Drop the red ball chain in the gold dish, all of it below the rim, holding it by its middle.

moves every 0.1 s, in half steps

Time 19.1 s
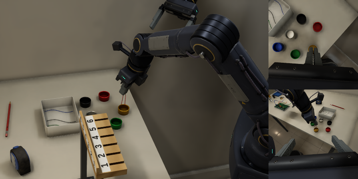C537 R539689578453560435421504561110e636620602 L506727542473594520559500581002e558630474

hold
hold
hold
hold
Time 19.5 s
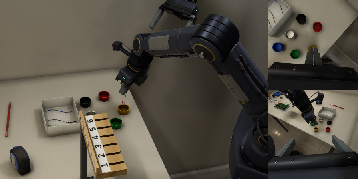C537 R539689578453560435421504561110e636620602 L506727542473594520559500581002e558630474

hold
hold
L504514499
L504532501
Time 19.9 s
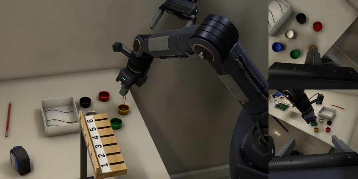C537 R539689578453560435421504561110e636620602 L506729542473594520559500581002e557630474

L502550501
L502556499
L502546499
L502534499
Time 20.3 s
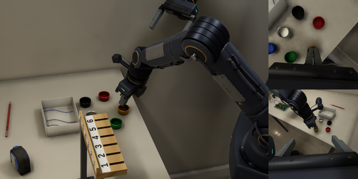C537 R539689578453560435421504561110e636620602 L506740543473594520559500581002e553634478

L502518499
hold
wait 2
L502498499500500500540
L502496499500500500540
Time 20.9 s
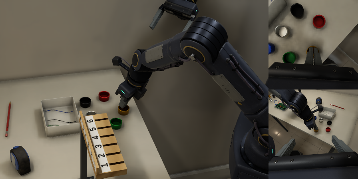C537 R539689578453560435421504561110e636620602 L507742543473594520559500581002e553635479

L502494499500500500540
L501492498500500500540
L501490498500500500537
L502484499
